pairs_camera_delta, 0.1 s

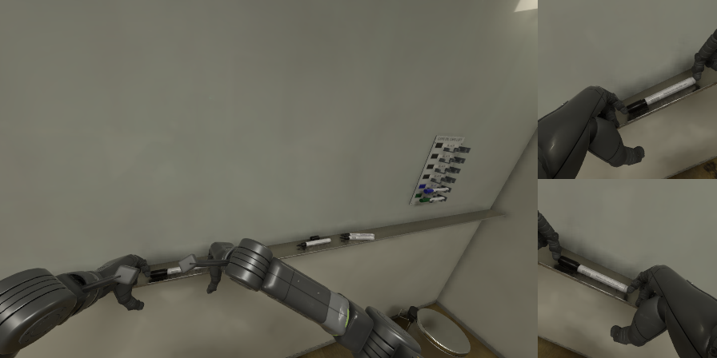R -158 257 483, -41 82 40, -29 -53 80, 40, tips 15 9 124, 14 84 125, 6 44 74, -10 40 66, -21 39 59. L -303 263 432, 14 80 58, 29 53 -80, 40, tips 15 -9 124, 15 -84 125, 6 -43 74, -10 -40 66, -21 -39 60. Base. Head -17 6. Camera 1232, 8 -93 -35

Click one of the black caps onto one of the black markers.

R: position x=-6 y=-4 z=+10 rotation rx=+0.0 ry=-0.2 rz=+0.0 grip=+1 thumb thumb_x=+0 thumb_y=+0 thumb_z=+0 index index_x=+1 index_y=+0 index_z=+0 middle middle_x=+0 middle_y=+0 middle_z=+0 ring ring_x=+0 ring_y=+0 ring_z=+0 little little_x=+0 little_y=+0 little_z=-1 | L: position x=-2 y=-4 z=+12 rotation rx=+0.0 ry=+0.2 rz=+0.0 grip=-1 thumb thumb_x=+0 thumb_y=+0 thumb_z=+0 index index_x=+1 index_y=+0 index_z=+0 middle middle_x=+0 middle_y=+0 middle_z=+0 ring ring_x=+0 ring_y=+0 ring_z=+0 little little_x=+0 little_y=+0 little_z=+0 | base forward=+0 left=+0 turn_left=+0.0
